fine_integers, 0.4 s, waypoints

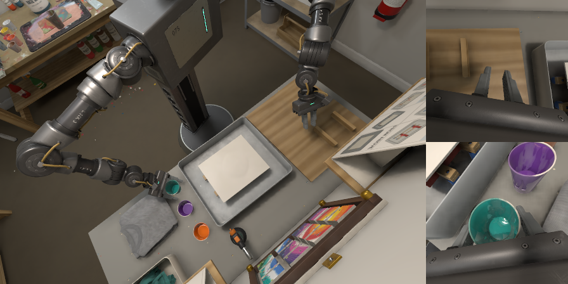R 338 -488 29, 65 29 -71, 41 -91 0, 71. L 653 71 145, 49 -30 -82, -51 -86 0, 24. Base. Camera 645 -405 915, -33 21 -92, 78 62 -14
33818,-48757,2857,-27002,-5800,-11200,7144,65349,7097,14475,27491,-7570,8644,2369,0,0,0

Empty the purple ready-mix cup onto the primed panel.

33510,-48857,3211,-26996,-5794,-11193,8418,65382,7117,14470,27491,-7568,8644,2369,1,0,4
